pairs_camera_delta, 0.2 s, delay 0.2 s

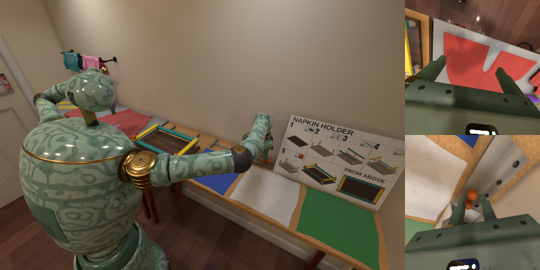R 314 102 948, 20 77 60, -24 -56 79, 33. L -573 -147 1090, 0 82 57, -88 -26 38, 110. Base. Camera 687, 0 -82 -57

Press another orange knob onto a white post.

R: position x=+5 y=+22 z=+18 rotation rx=+0.1 ry=-0.1 rz=-0.1 | L: position x=+0 y=+0 z=+0 | base forward=+0 left=+0 turn_left=+0.0
